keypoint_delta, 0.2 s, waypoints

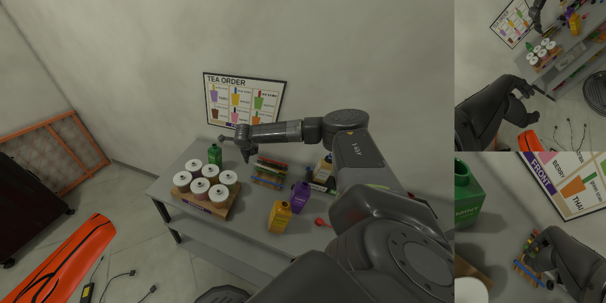R 104 530 558, 13 98 -14, 29 10 95, 0, tips 15 37 124, 16 58 125, 6 44 66, -10 41 58, -21 40 53. L -449 283 67, 0 100 1, -50 0 -87, 37, tips 15 -20 124, 24 -73 125, 7 -73 125, -10 -40 66, -22 -39 60. Base. Head -30 40. Camera 662, 0 65 76, 100 0 0

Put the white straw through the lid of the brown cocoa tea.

R483466491469501496465503497t500506498i501495498m500501498r499501500l500500500 L500500500502500504498500496t500500500i500500500r500500500l500500500 B500500500
